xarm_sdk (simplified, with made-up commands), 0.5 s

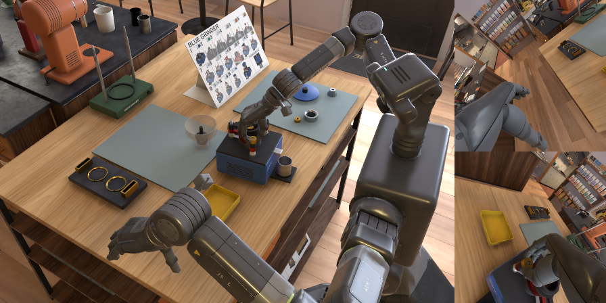R 454 -154 186, -1 -1 -100, 86 52 -1, 16, tips 15 31 124, 24 63 126, 6 62 125, -10 40 60, -21 40 54. L 398 487 408, 0 0 -100, -100 0 0, 96, tips 15 12 123, 21 -106 124, 4 -106 125, -13 -107 122, -28 -104 102. Base. Camera 27 858 1142, 34 -65 -68, -90 -44 -2
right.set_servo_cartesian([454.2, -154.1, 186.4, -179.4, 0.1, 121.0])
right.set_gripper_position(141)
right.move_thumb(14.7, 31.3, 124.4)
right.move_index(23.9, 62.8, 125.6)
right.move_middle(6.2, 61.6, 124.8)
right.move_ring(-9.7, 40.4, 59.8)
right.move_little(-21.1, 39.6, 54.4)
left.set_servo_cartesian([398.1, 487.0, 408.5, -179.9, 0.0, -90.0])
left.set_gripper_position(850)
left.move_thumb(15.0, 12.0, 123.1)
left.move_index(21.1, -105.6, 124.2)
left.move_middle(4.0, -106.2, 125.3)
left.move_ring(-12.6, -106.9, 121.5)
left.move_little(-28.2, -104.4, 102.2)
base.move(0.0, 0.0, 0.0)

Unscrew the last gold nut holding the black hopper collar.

right.set_servo_cartesian([454.8, -154.2, 186.9, -179.7, -0.1, 164.1])
right.set_gripper_position(10)
right.move_thumb(16.2, 45.9, 120.5)
right.move_index(22.9, 53.3, 123.4)
right.move_middle(6.2, 56.5, 122.8)
right.move_ring(-9.7, 41.4, 56.9)
right.move_little(-21.3, 40.9, 51.6)
left.set_servo_cartesian([398.1, 486.6, 408.6, -179.9, 0.1, -90.0])
